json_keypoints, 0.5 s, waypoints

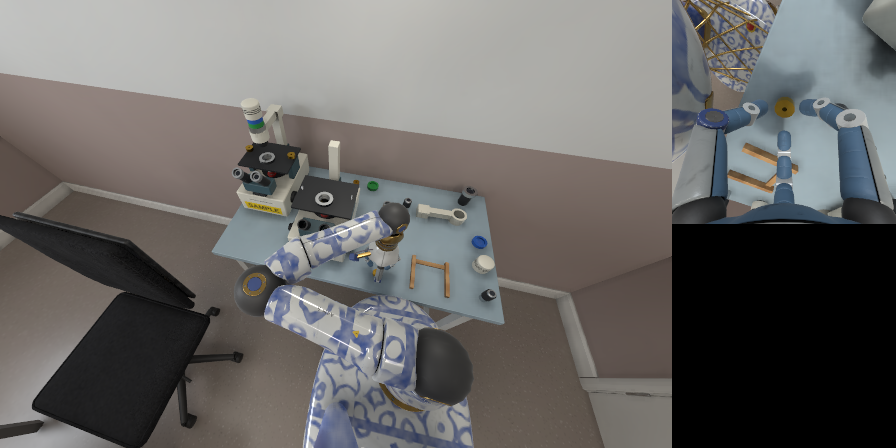R 316 85 42, -8 -2 -100, 100 -6 -8, 42, tips 0 -29 147, 25 14 147, -25 15 147. Base. Camera 10 165 717, 55 11 -83, 19 -98 0
{"arm": {"points": [325.6, 87.2, 161.6, 285.3, 86.4, 44.5, 347.0, 82.8, 39.6], "thumb": [0.0, -29.1, 146.5], "index": [25.2, 14.2, 146.7], "middle": [-24.9, 14.8, 146.7]}, "base": [0.0, 0.0, 0.000]}

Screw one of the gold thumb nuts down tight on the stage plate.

{"arm": {"points": [324.3, 87.9, 138.2, 285.9, 87.0, 20.8, 344.1, 83.7, 16.3], "thumb": [0.0, -26.7, 146.5], "index": [23.8, 14.0, 146.7], "middle": [-23.7, 13.7, 146.7]}, "base": [0.1, 0.0, 0.000]}
